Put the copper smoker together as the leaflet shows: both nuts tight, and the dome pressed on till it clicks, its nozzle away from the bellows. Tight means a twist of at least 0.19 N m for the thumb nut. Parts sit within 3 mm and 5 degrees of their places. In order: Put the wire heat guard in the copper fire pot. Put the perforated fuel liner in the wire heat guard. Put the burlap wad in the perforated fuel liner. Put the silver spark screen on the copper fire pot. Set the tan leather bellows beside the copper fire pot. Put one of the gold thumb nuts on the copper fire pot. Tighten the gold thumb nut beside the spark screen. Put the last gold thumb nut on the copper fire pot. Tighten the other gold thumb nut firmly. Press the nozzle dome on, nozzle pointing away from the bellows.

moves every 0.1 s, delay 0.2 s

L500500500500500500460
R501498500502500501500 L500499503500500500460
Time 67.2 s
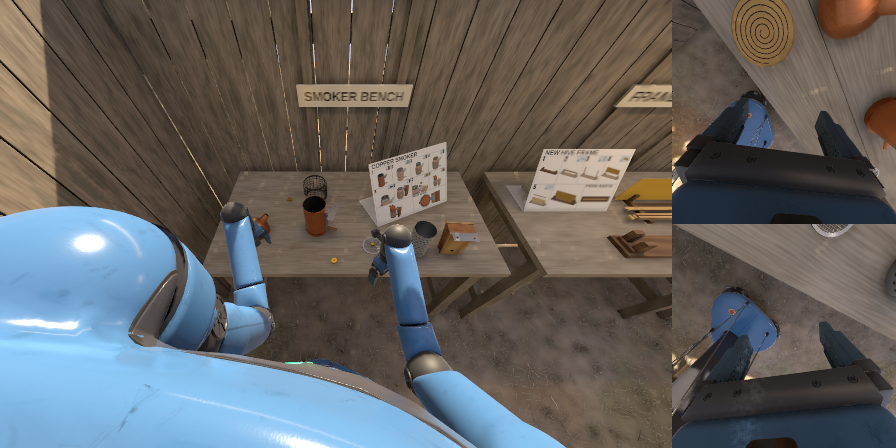C552 R540685336500600502581499559094e548645258 L423685361500600507568495573094e446651284 E523552

R502494501505500504500 L499499509500500500460
R506488502511500508500 L498498520499501500500
R509482503518501513500 L497496533498502500460
R512476504524501517500 L497494545498503500462
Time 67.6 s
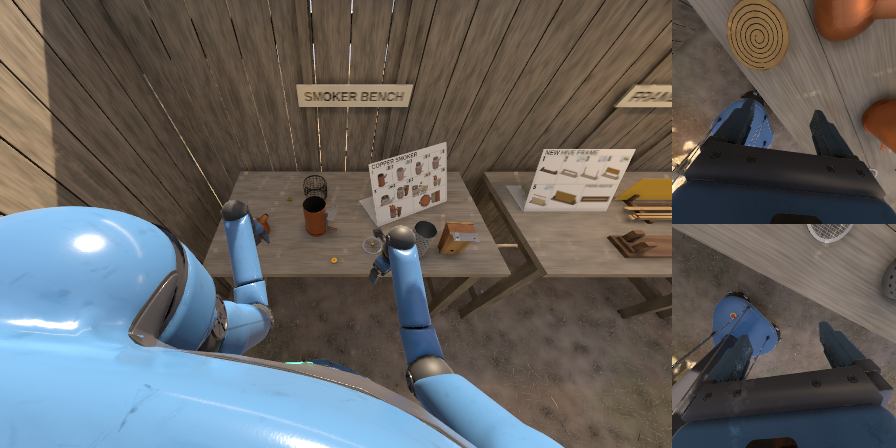C552 R541682337493599511581499558094e550647254 L422684366500600507569495573064e445649289 E523552

R514471505527501520500 L496494554498503500500
R514469504527501520500 L495494558498503500500
R513471503526501518500 L495493559499503500500
R510477503520501514500 L495493554499503500500
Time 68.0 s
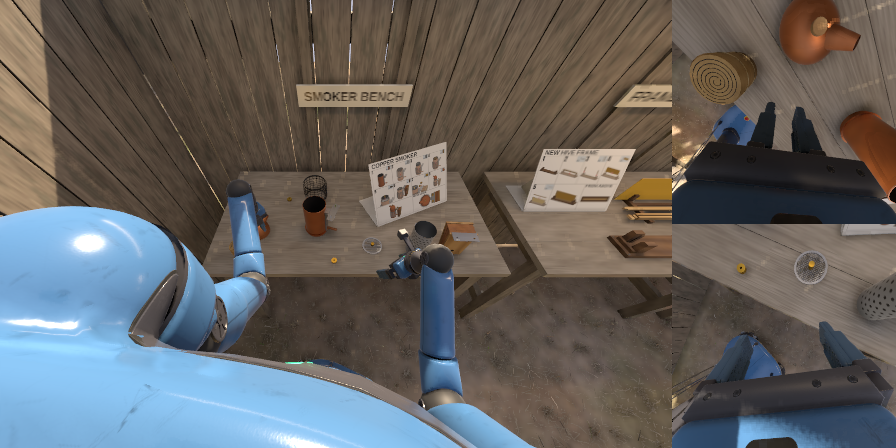C552 R546670338468583547582500557094e555652238 L420682388500600503572498570026e440639311 E523552

R506485502513501510500 L495494547499503501500
R503492501507500505500 L497496536499502501500
R501497500503500502500 L498497523500501500500
L499498511
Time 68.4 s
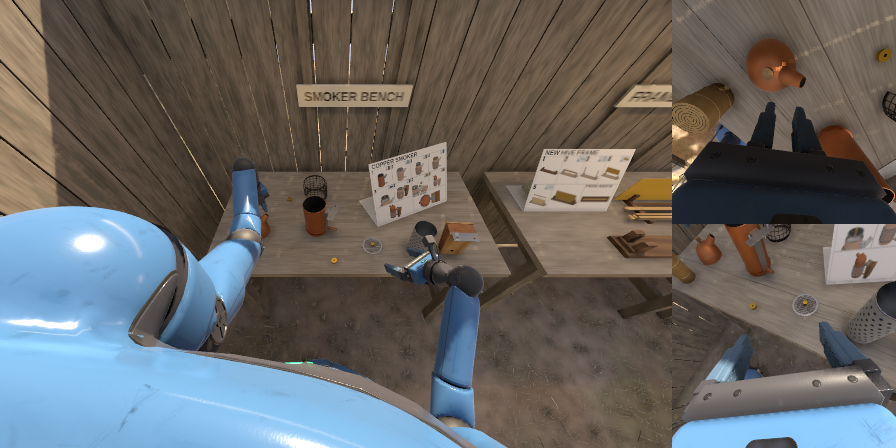C552 R550663339457565563583500556094e555653230 L419680409500600500574501567026e437620331 E523552

L499499504
hold
hold
hold
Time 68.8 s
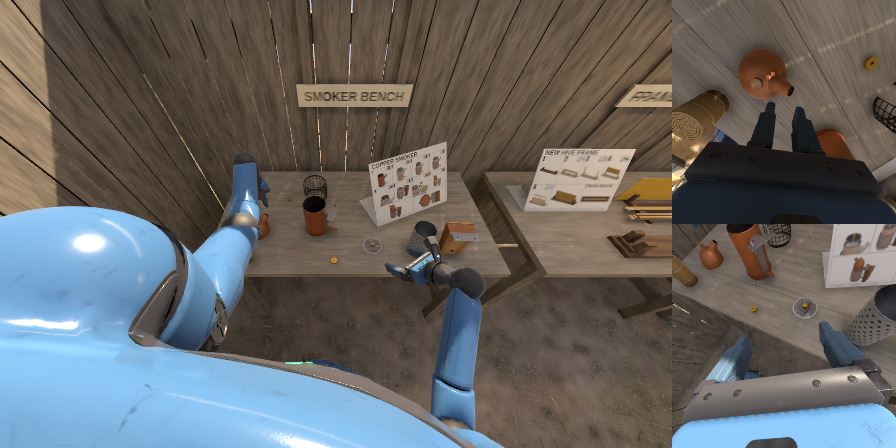C552 R550663339457564564583500556094e555653230 L418680412500600500575500567026e436616334 E523552

B501500500
B504498500
B507497500
B511495500
B514494500
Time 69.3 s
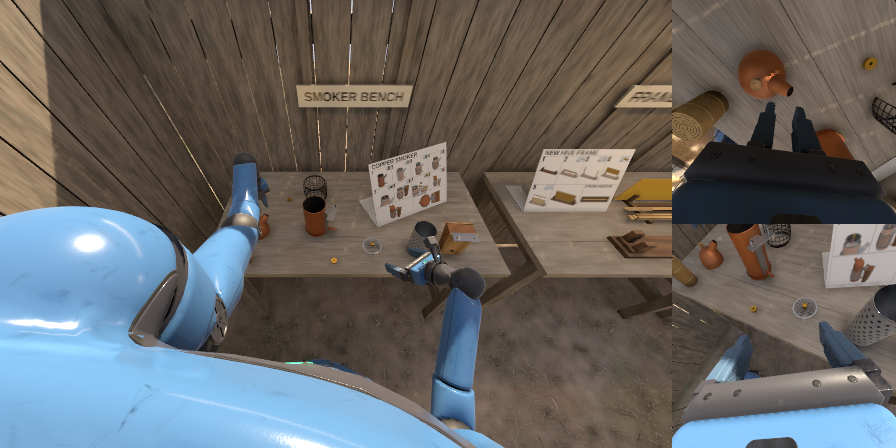C552 R550662339457564564583500556094e556653230 L419680412500600500575500567026e437617334 E523552

B518492500
B521491500
B523489500
B525488500
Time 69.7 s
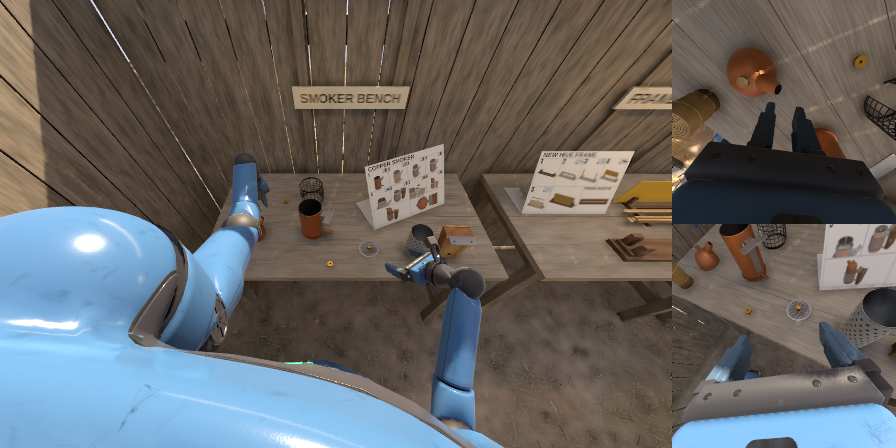C552 R550663339457564564583500556094e556653231 L419680412500600500575500567026e438617335 E523552

B528488500
B531487500
B533486500
B534485500
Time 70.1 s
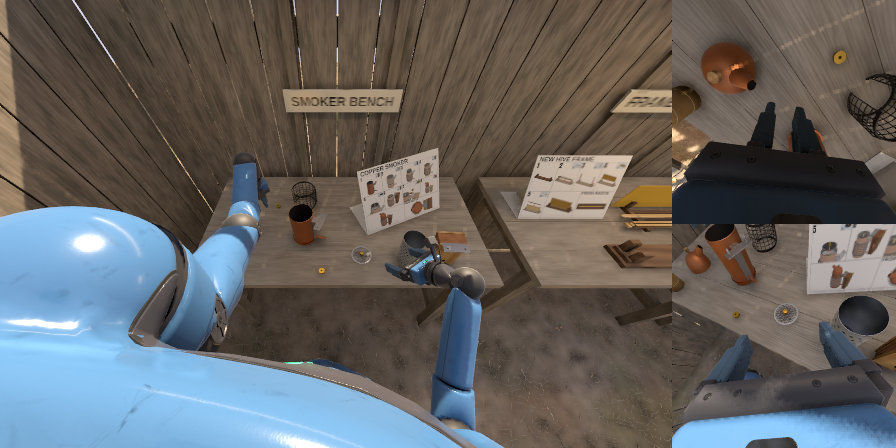C552 R550663339457564564583500556094e556653232 L418680412500600500575500567026e438617336 E523552

R501500501 B535484500
B536484500
B536484501
B536484501
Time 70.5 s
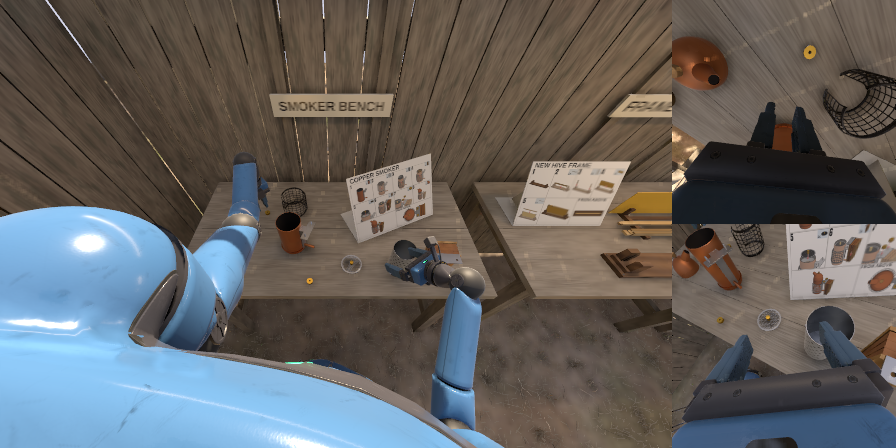C553 R550663339457564563583500556094e557653231 L418680412500600500575500567026e438617335 E523552

B536484500
B535484500
B534485500
L500499499 B533486500
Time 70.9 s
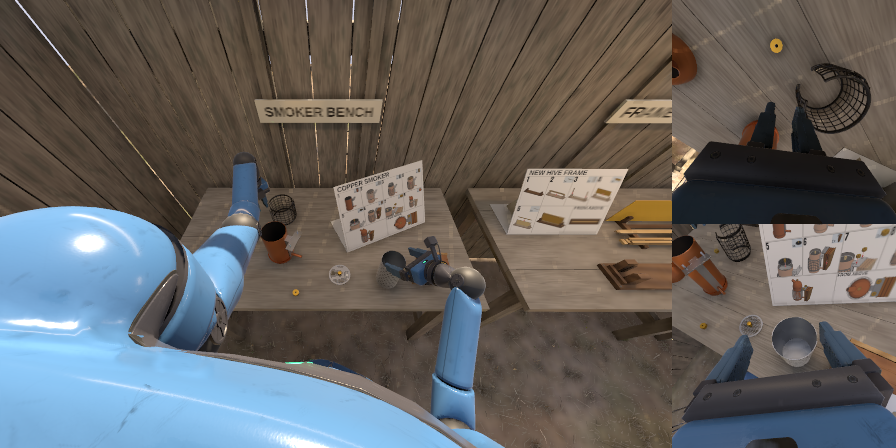C552 R550663339457564563583500556094e556653231 L418680412500600500575500567026e438617335 E523552

B531486500
B529487500
B526488500
B524489500
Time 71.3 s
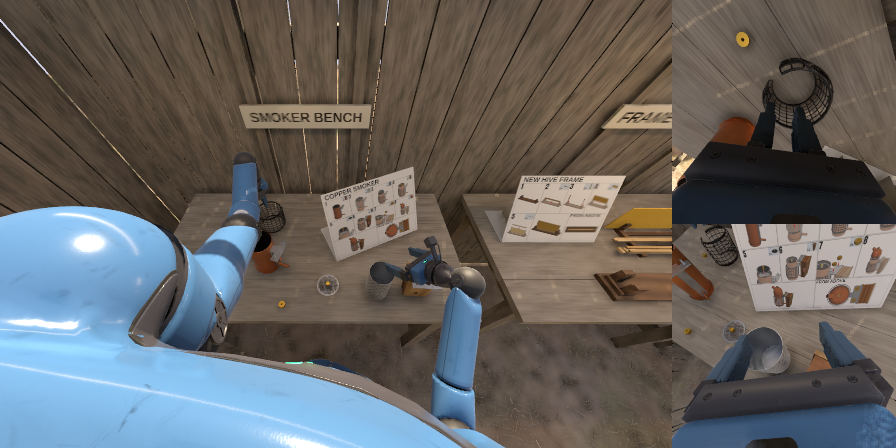C553 R550663339457564563583500556094e556653231 L418680411500600500575500567026e438617335 E523552

B521490500
B519492500
B515494500
B512495500
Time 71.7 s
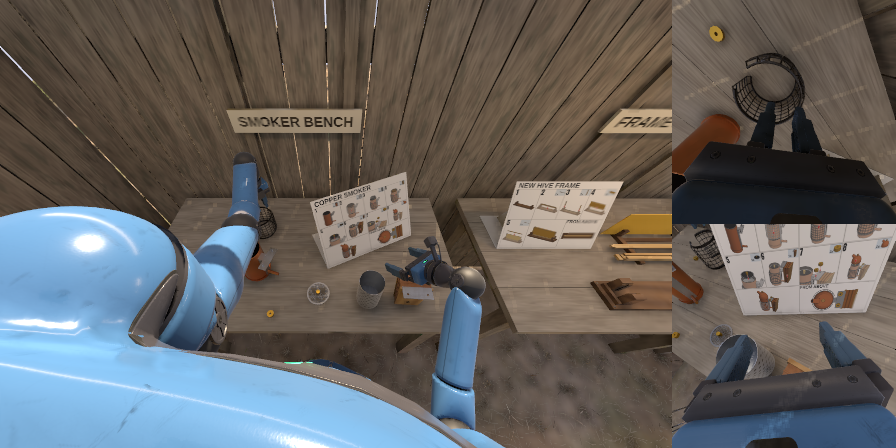C553 R550663339457564563583500556094e555653230 L418680411500600500575500567026e437617334 E523552

B508496500
B504498500
hold
hold
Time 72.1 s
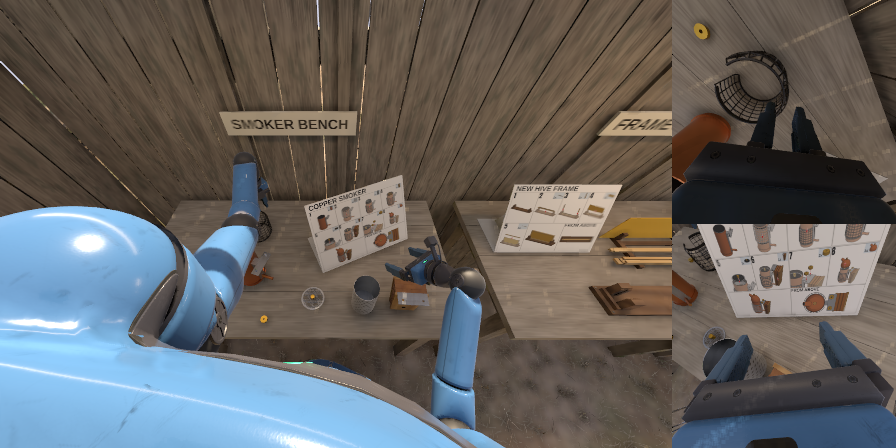C553 R550663339457564563583500556094e555653229 L418680411500600500575500567026e436617333 E523552

hold
hold
hold
L500506501
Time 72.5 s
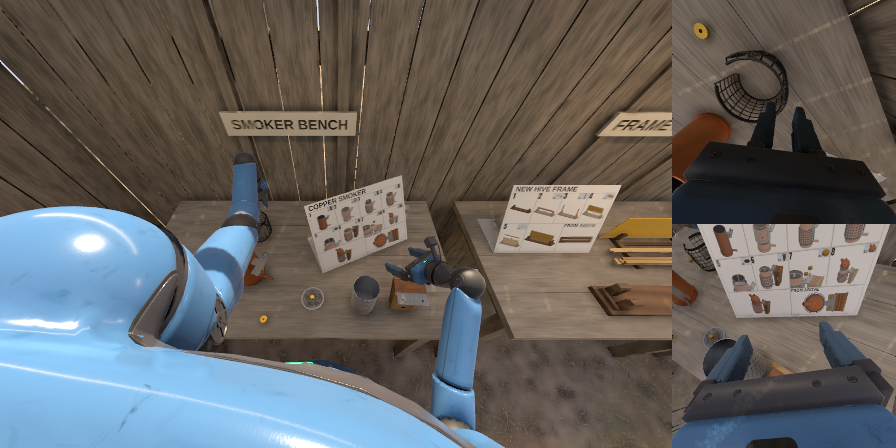C552 R550662339457564564583500556094e555653230 L419680412500600500575500567026e437617334 E523552

L499512500500501500500
L499517499
L499520500500501500500
L499518500
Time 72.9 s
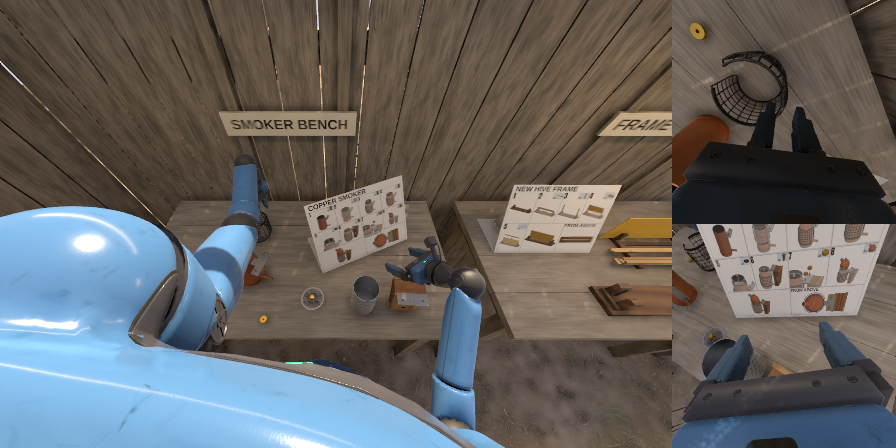C552 R550663339457564563583500556094e555653230 L418683412500600500575500566026e436616334 E523552

L500514500
L500507500
hold
hold
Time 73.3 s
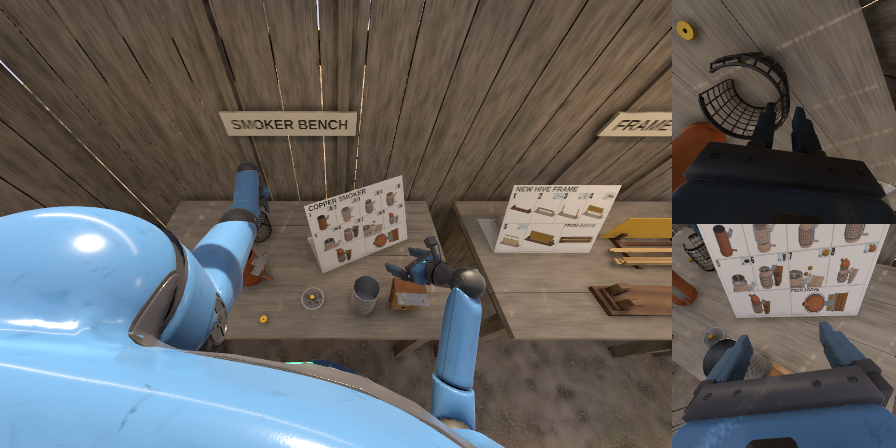C552 R550663339457564563583500556094e555653230 L418691412500600500576500566026e436613336 E523552

L500500499500500500474
hold
hold
hold
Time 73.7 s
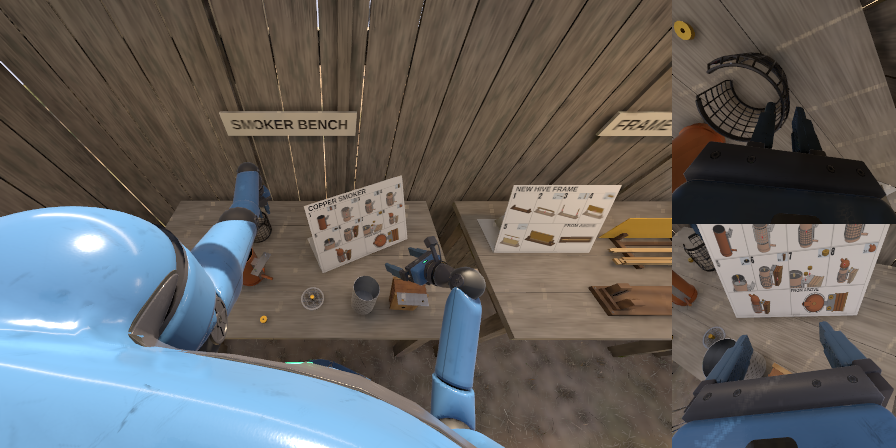C552 R550663339457564564583500556094e555653230 L418691412500600500576500565026e436613336 E523552

hold
hold
hold
hold
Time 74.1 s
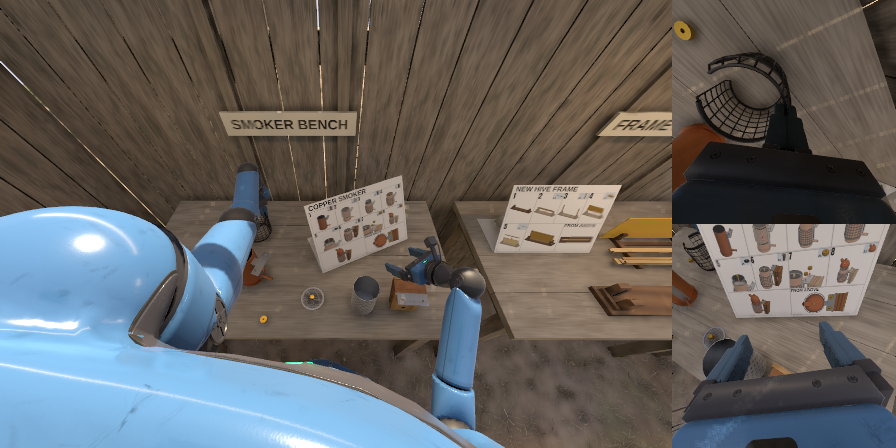C552 R550663339457564563583500556094e555653230 L418691412500600500576500565004e436613336 E523552

hold
hold
L500495501501500500500
L500488501503498500500
L499480500504491501500
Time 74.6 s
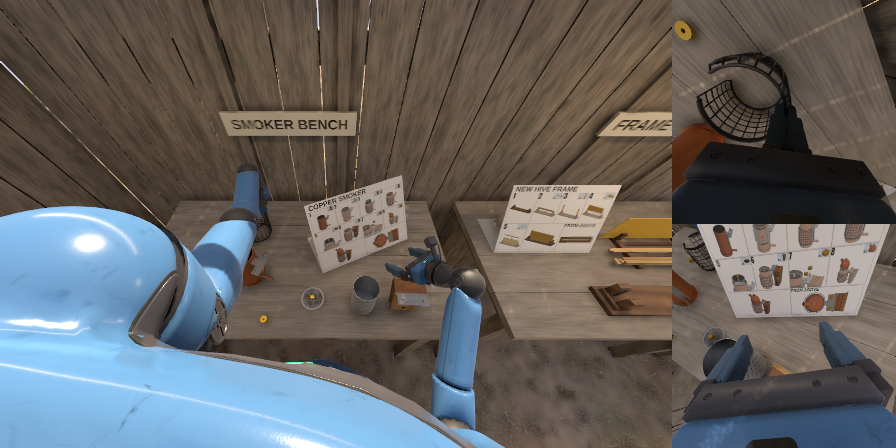C552 R550663339457564563583500556094e555653230 L418690412500600501576500565004e436614335 E523552

L499475499504483500500
L499472500504474499500
L499471500504467499500
L499471501504464498500
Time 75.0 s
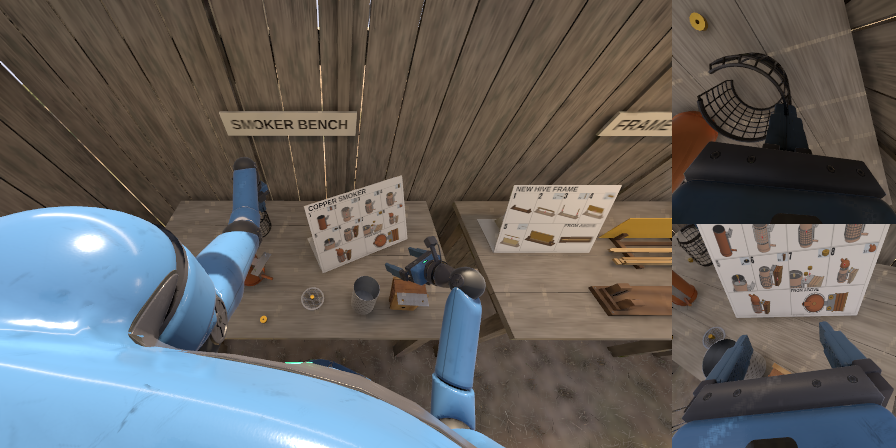C552 R550663339457564563583500556094e555653230 L417680412499600507557495582004e437621330 E523552

L499472501504464498500
L499472500504464497500
L500472500504465496500
L499471500504465496500
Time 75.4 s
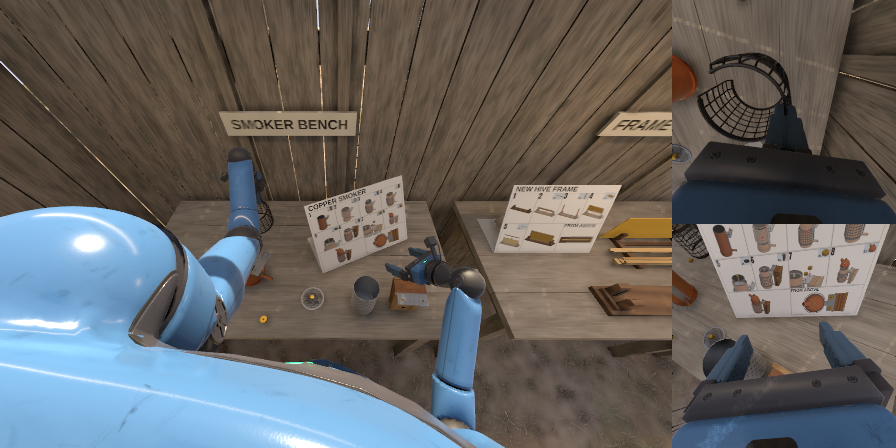C553 R550663339457564563583500556094e555653230 L417667412497599513505487599004e437623328 E523552

L499471501504464496500
L499472500503464495500
L499472500502465494500
L499473500501466494500
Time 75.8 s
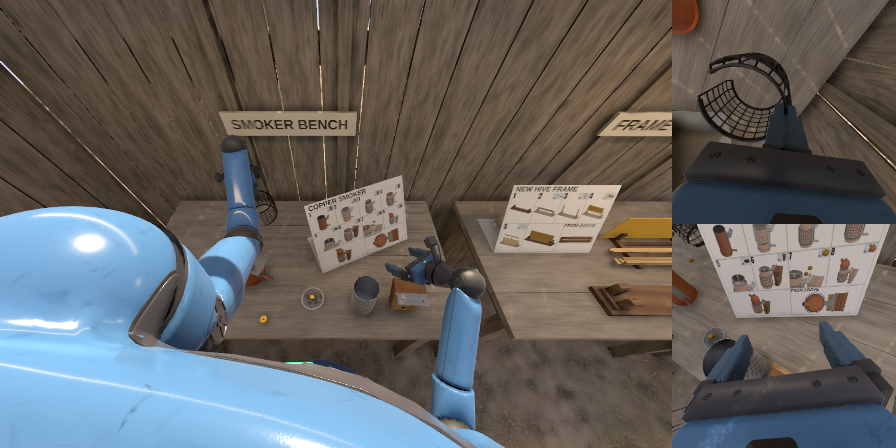C552 R550663339457564563583500556094e555653230 L417655412496598517452483586004e437623329 E523552

L499476499501470495500
L499483499501478497500
L500489499500486498500
hold
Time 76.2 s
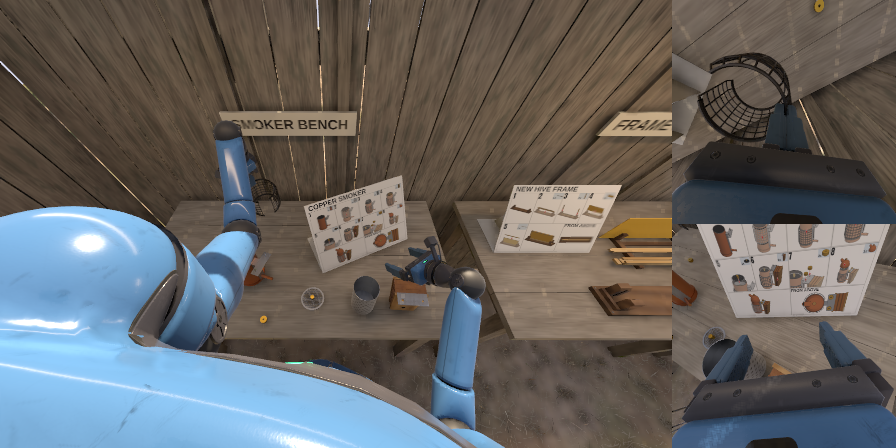C552 R550663339457564563583500556094e555653230 L416645412496598517419487556004e436620331 E523552

L500498500500499499500
hold
hold
hold
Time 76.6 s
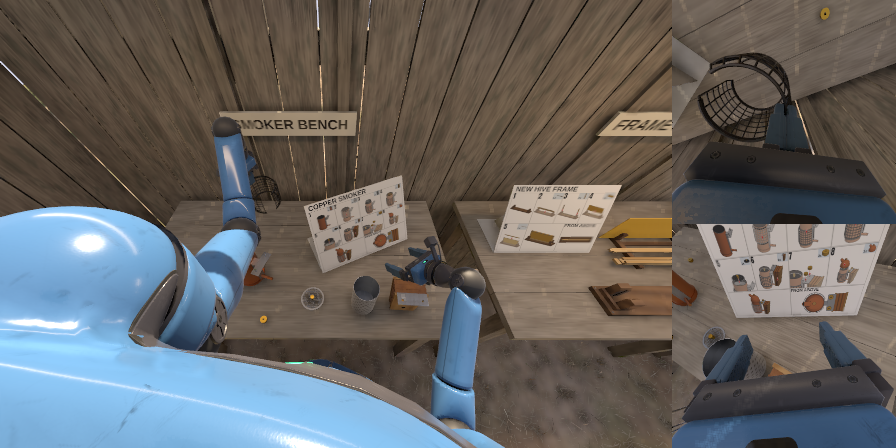C552 R550663339457564563583500556094e555653230 L416644412496599517415488552004e436619332 E523552

R500494499e500495500 L500494499e500495500
R500486500e500486500 L500486499e500487500
R500480500e500480500 L500479500e500480500
R500479499e500479500 L500478500e500479500
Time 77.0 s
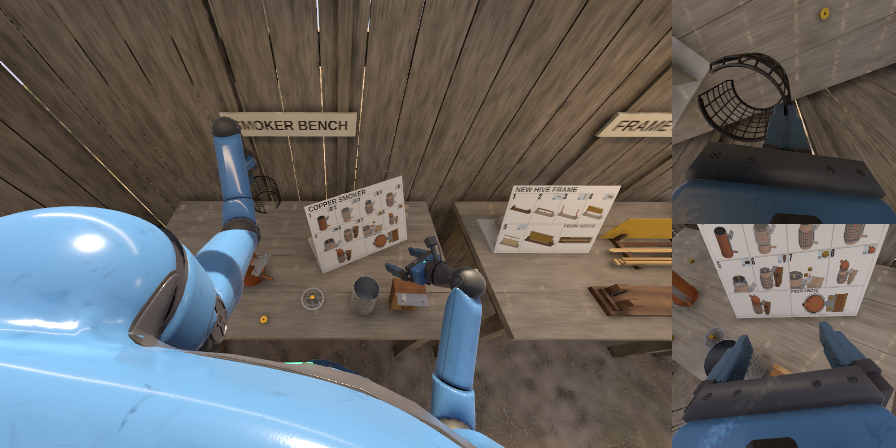C553 R550662339457564564583500556094e555653230 L416644412496599517415488552004e436619332 E523552

R500483499e500482499 L500482499e500482500
R500491499e500489499 L500490499e500490499
hold
hold
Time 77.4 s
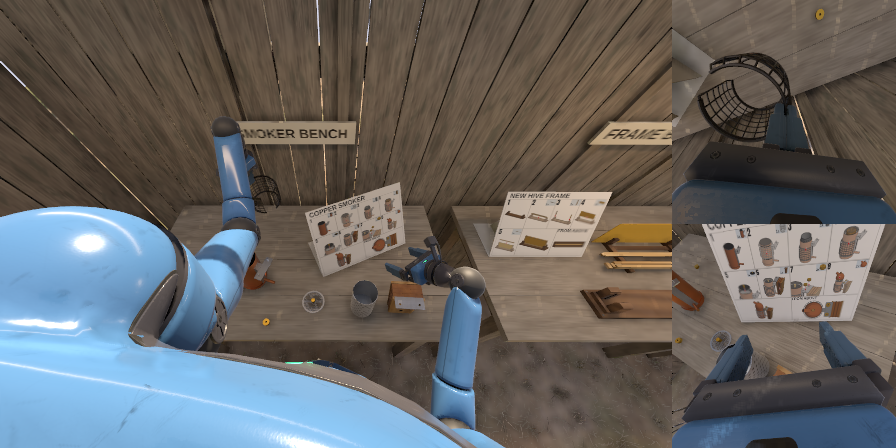C552 R550663339457564563583500556094e555653230 L416644412496599517416488552004e436619332 E523552

hold
hold
hold
B499496504
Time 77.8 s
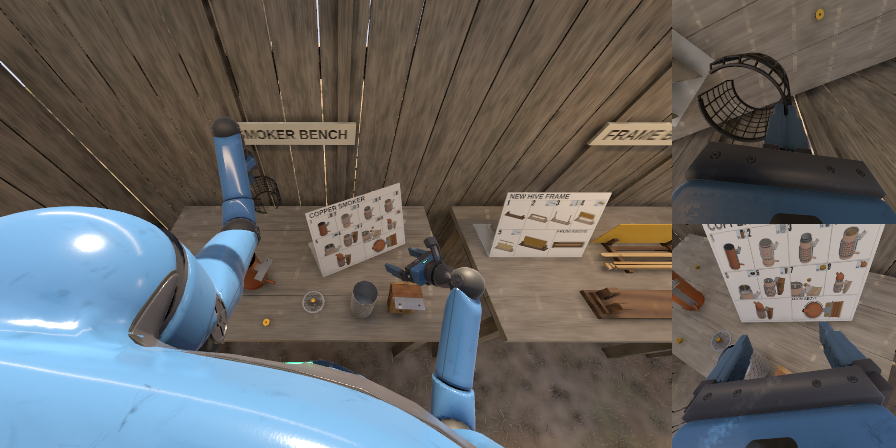C553 R550663339457564563583500556094e555653229 L416644412496599517416488552004e436619331 E523552

B498487513
R501499499 L501499499 B496476525
B495465536
B494457545
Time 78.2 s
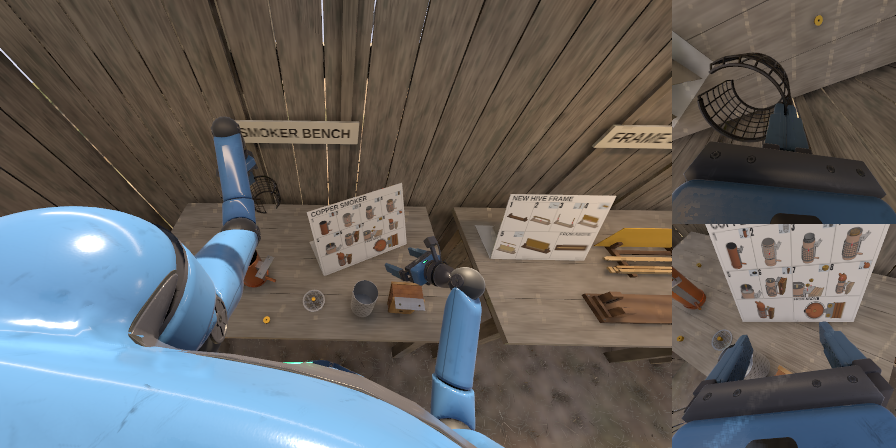C553 R550663339457565563583500556094e557653228 L417645412497599516415489552004e438619330 E523552

B494451551
B494448554
B494447555
B494449553
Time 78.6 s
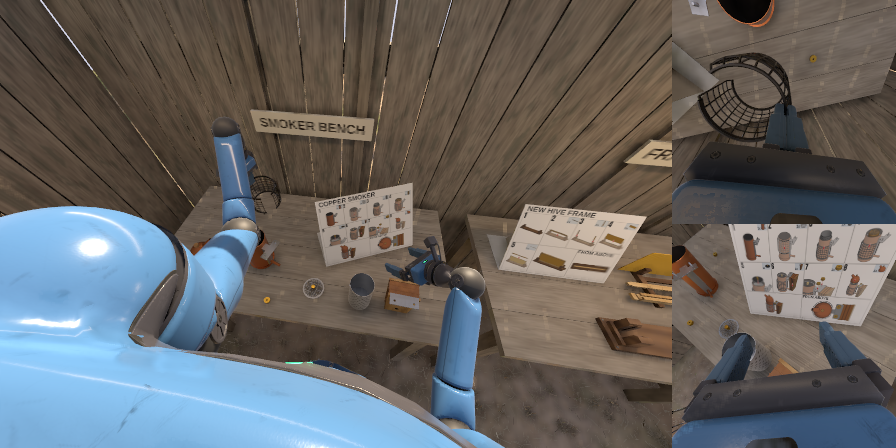C552 R550663340457564564583500556094e555653231 L416644413496598517416488552004e436619333 E523552

B494454548
B495462541
B496471531
B497481520
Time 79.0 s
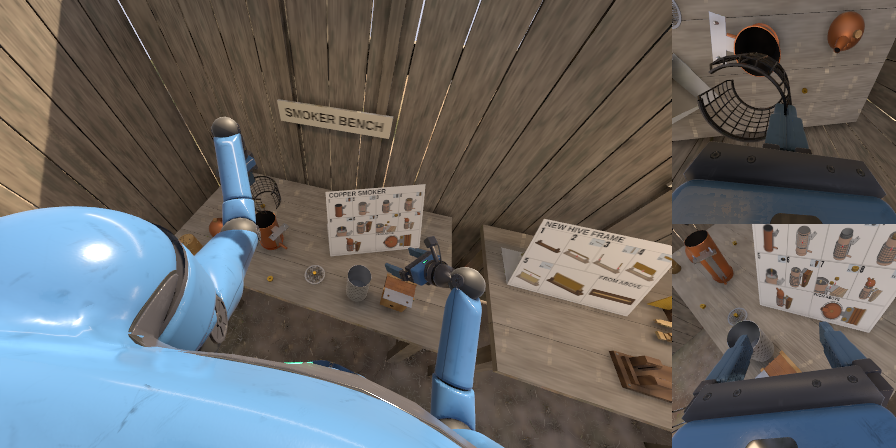C552 R549663339457564564583500556094e554653230 L416644413496598517416488552004e435619332 E523552

hold
hold
hold
hold
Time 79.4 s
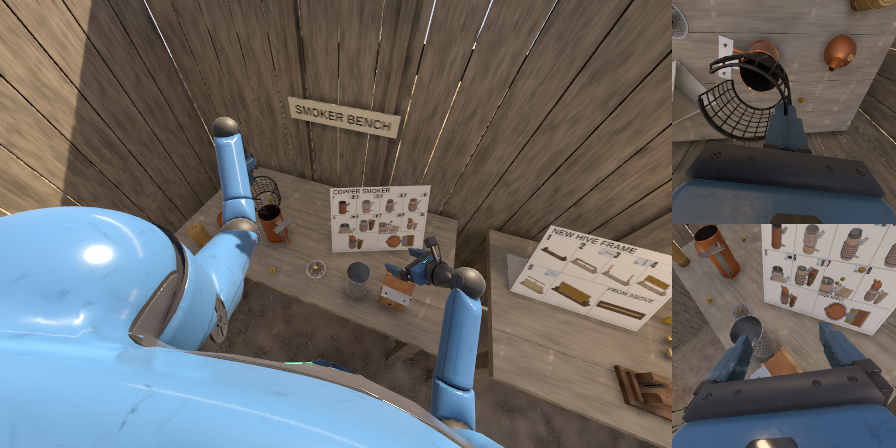C552 R549663339457564564583500556094e554653230 L416644413496598517416488552004e435619332 E523552

hold
hold
L502502496496496499500
L499509496491492497500
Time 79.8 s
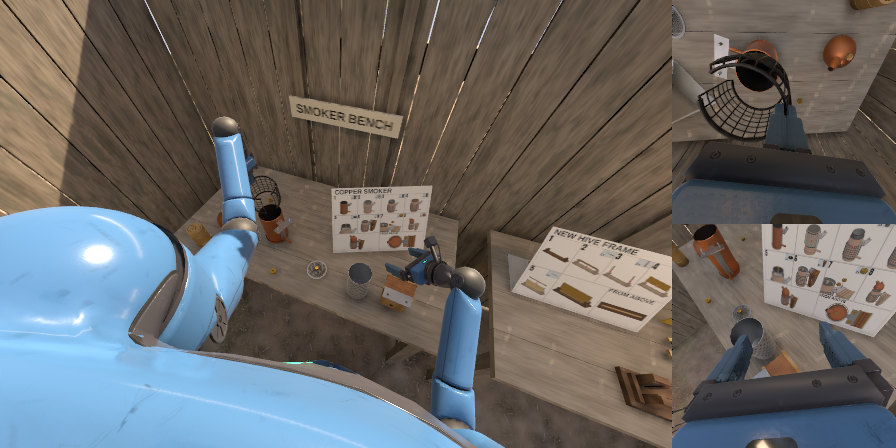C553 R550663339457564563583500556094e555653230 L416644412496599517415488552004e436619332 E523552

L496518496489486496500
L495523496490481497500
L496519497494484498500
L498511498498489499500
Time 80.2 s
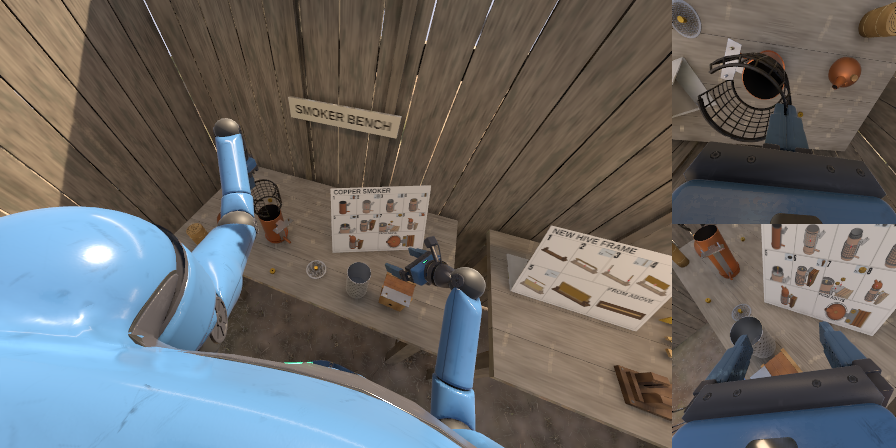C552 R550663339457564563583500556094e555653230 L415651410499600502406499535004e435614335 E523552

L499504498
hold
L500498499501500500500
L500499500
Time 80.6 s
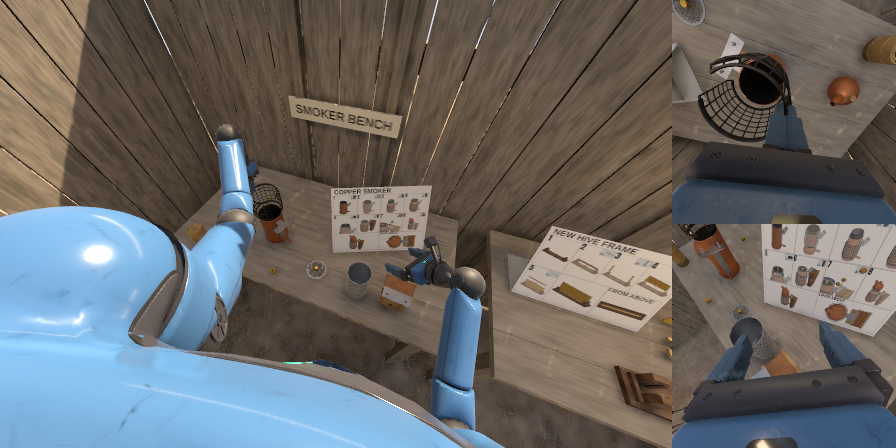C552 R550663339457564564583500556094e555653230 L414655410500600500403500525004e434614335 E523552

L500500500
L500501500
L499503501
L498506501499500499500
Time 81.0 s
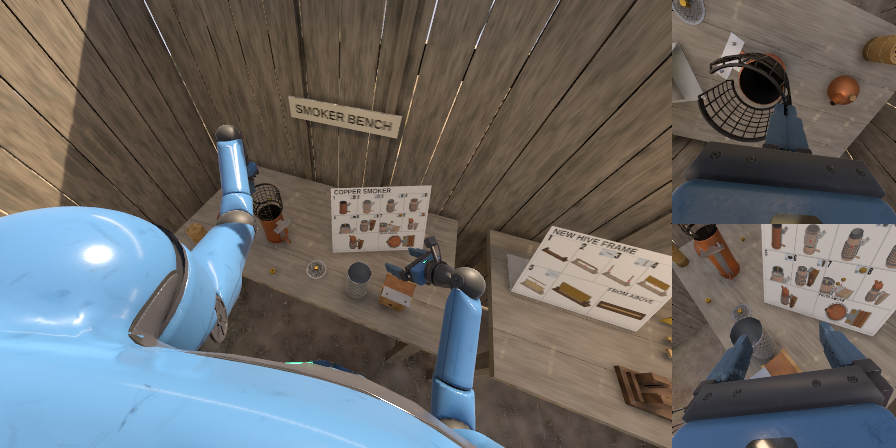C553 R550663339457564563583500556094e555653230 L415655410500600500403500525004e434615334 E523552

L498509501
L499512500
L500517500
L500521500
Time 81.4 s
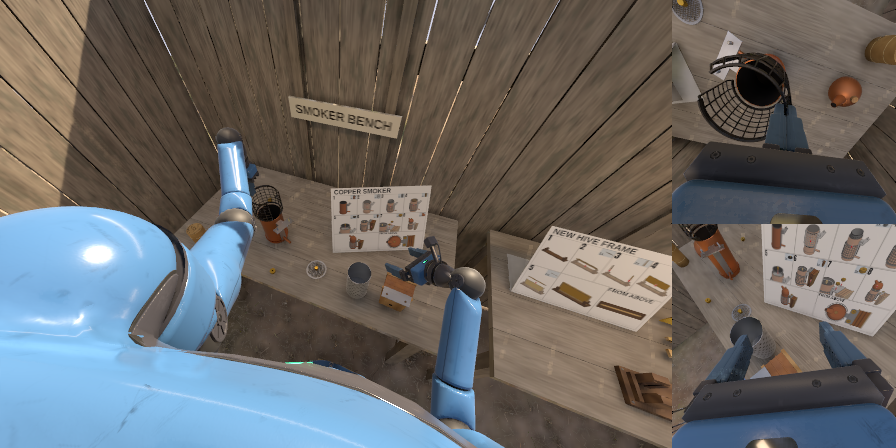C552 R550663339457564564583500556094e555653230 L414659411501600499403501525004e434614335 E523552

L500528500
L501535499
L501535499
L500530499
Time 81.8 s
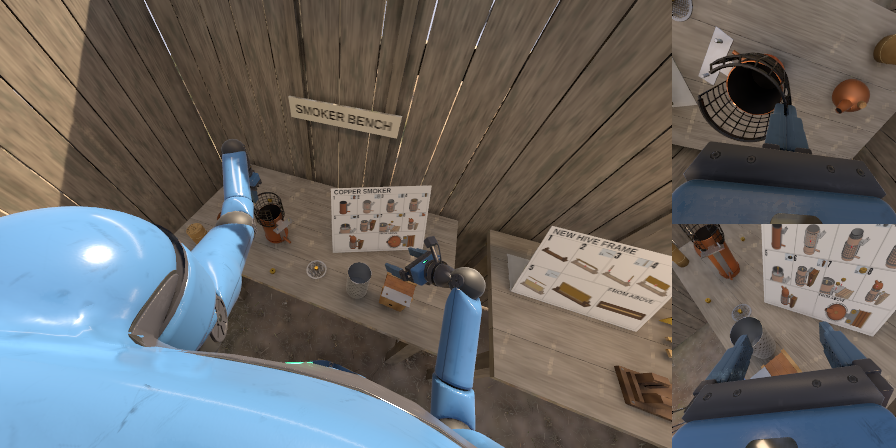C552 R550663339457564563583500556094e555653230 L414672411501600499403501525004e434616334 E523552

L500521500
L500512499
L500504499
hold
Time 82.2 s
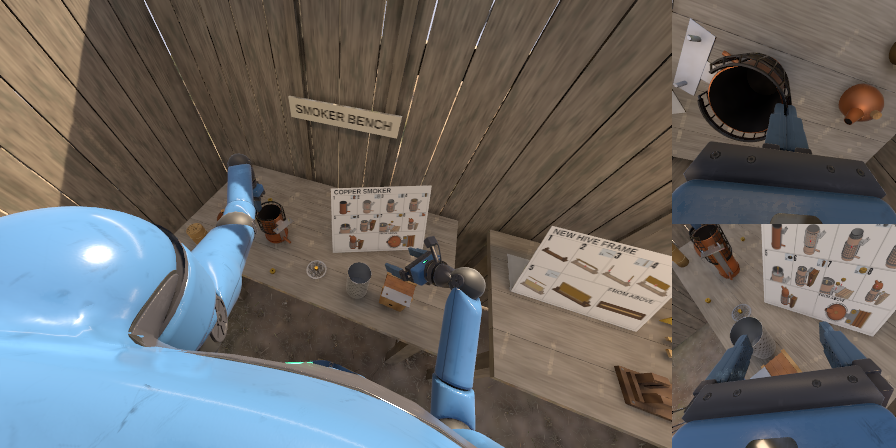C553 R550663339457564563583500556094e555653230 L414682411501600499403501525004e434615334 E523552

hold
hold
L500501500500500500514
L500501500500500500510
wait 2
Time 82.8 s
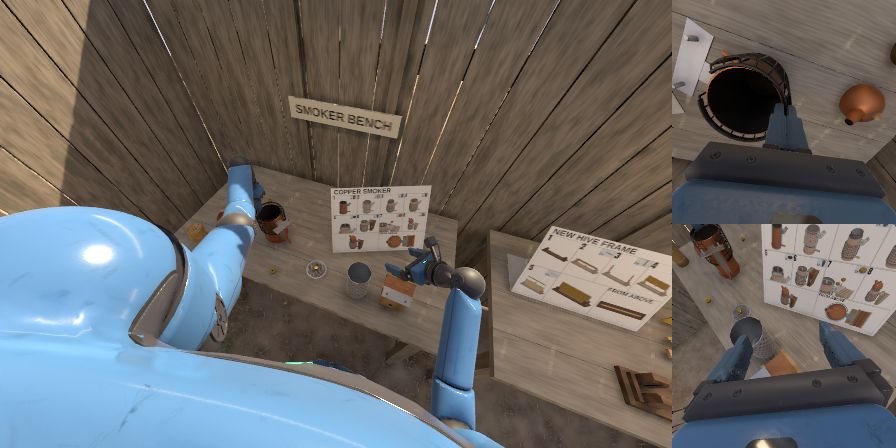C552 R550663339457564564583500556094e555653230 L414682411501600500403501525004e434616334 E523552

hold
hold
hold
hold
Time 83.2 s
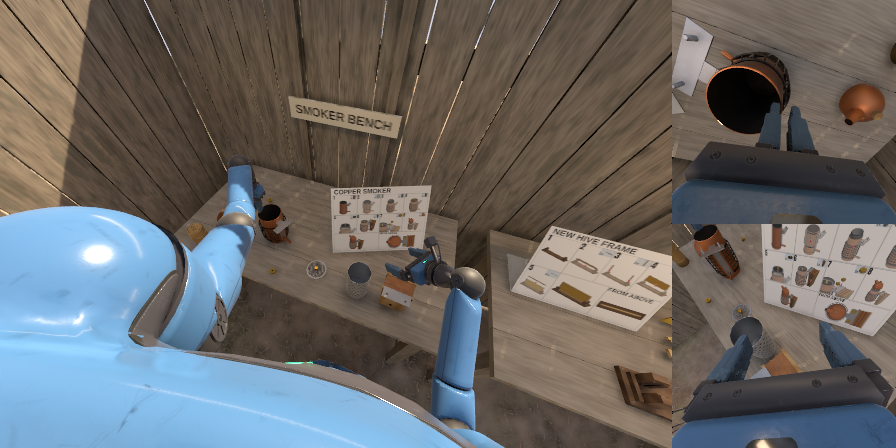C552 R550663339457564564583500556094e555653230 L414682411501600500403501525014e434616334 E523552

R505500498500501500500 L500495500
R512500496500503500500 L501488499500500500522
R523500491500506500500 L507486496500496499500
R533499487500508500500 L516488490500491499500
R537499485500509500500 L528491481501484498500
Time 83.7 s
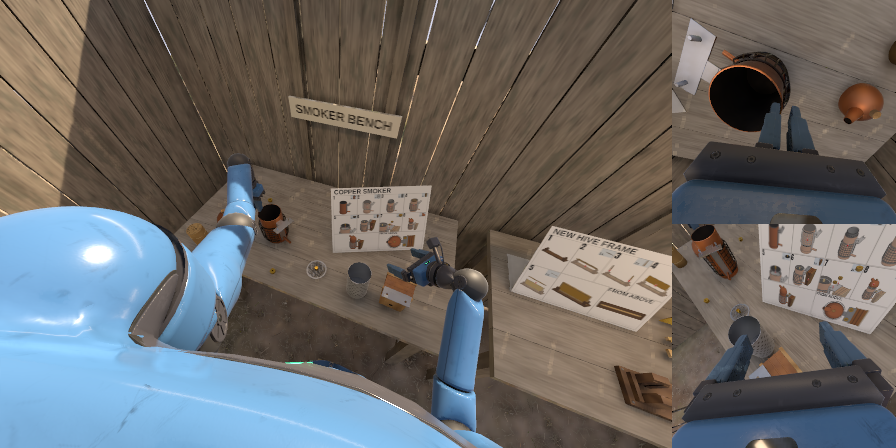C553 R554663338459564565585500553094e555653227 L414679410501600500403501524014e435618332 E523552

R535500486500509500500 L539495473501476497500
R526500489500507500500 L548499468500471496500
R516500494500505499500 L553501465500468495500
R507500498 L554502464499467494500
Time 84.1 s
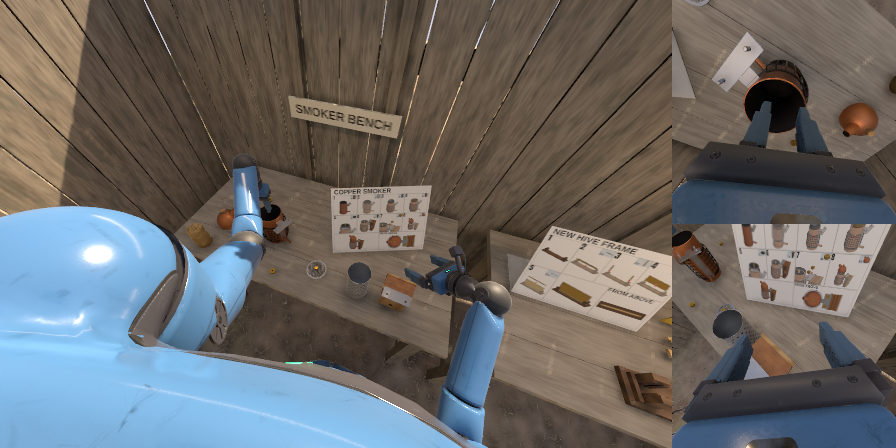C552 R568663332468564570591500542094e554654224 L428676401504600502400504496036e442632321 E523552

L554502464499467493500
R500500500 L554502464498467493500
L555502464497467493500
L555501464497467493500
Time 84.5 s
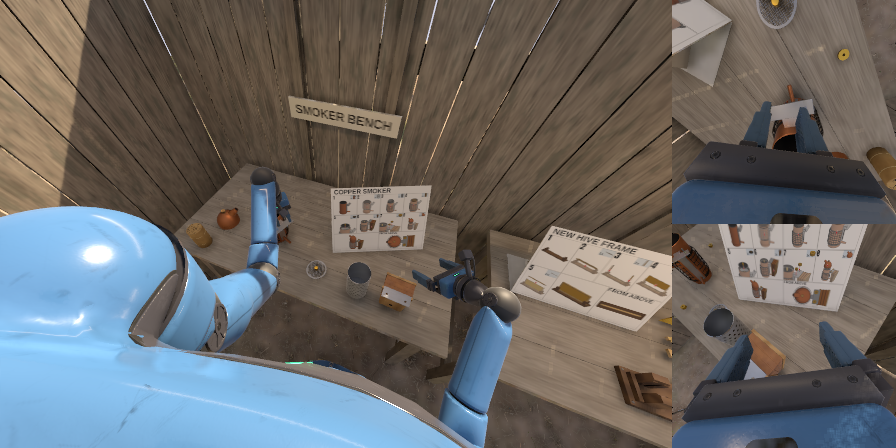C552 R571663331470564571592500539094e554654223 L452677385511599506415513449036e451643304 E523552

L555501463497467493500
L556501464496468492500
L555501464495468492500
L555501464495467492500
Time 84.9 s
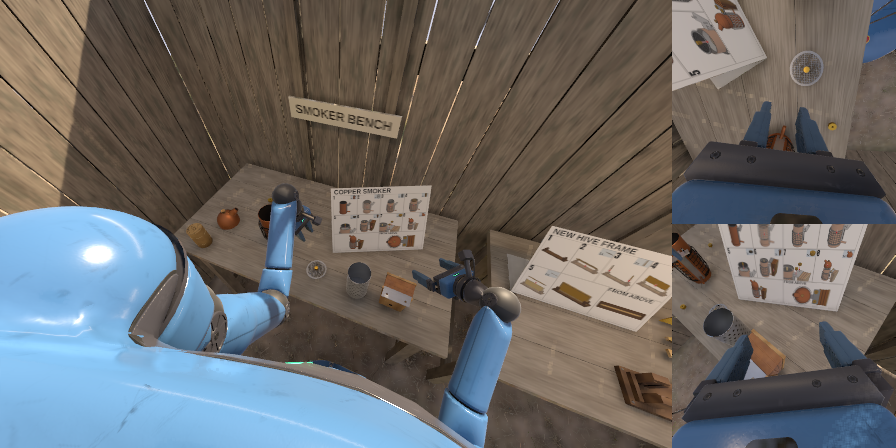C552 R571663331470564571592500539094e554654224 L479677368519598509457516411036e457650289 E523552

L555501464495468491500
L555501464494468491500
L553501465494469491500
L547500470494473492500
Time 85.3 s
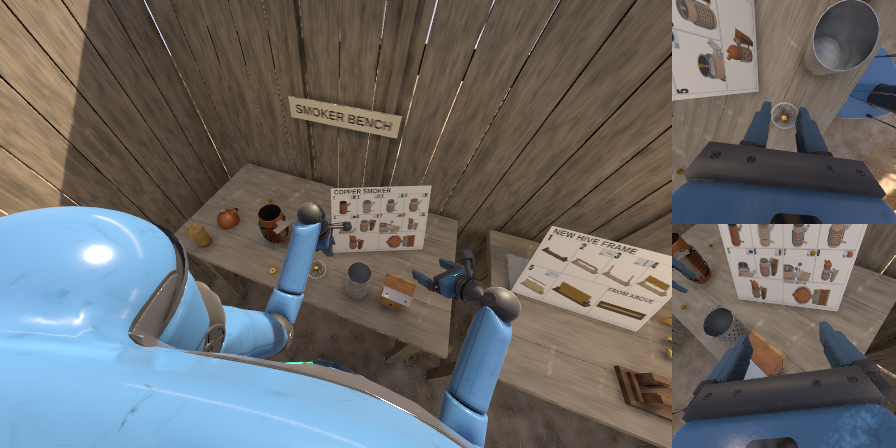C552 R571663331470564571592500539094e554654224 L502677352525596512506511401036e459652277 E523552

L539500475495478493500
L528501483496484494500
L517501490497491496500
L508500496499496498500
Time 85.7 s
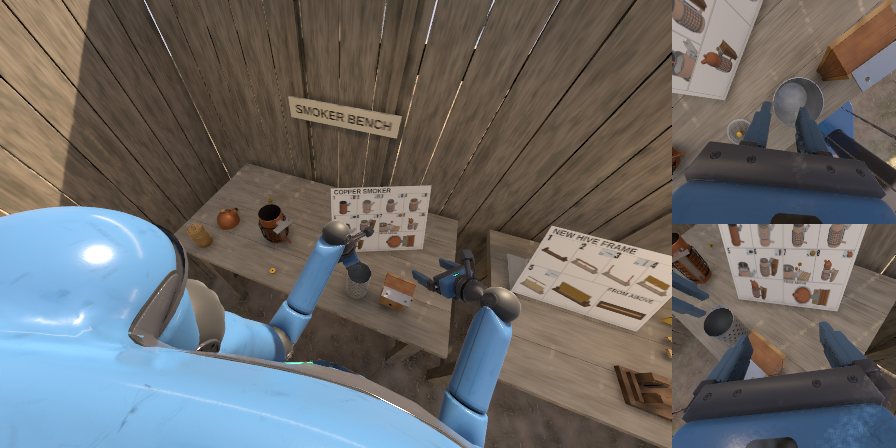C552 R571663331470564571592500539094e554654224 L518678341529595514537503407036e459653272 E523552

hold
hold
hold
hold
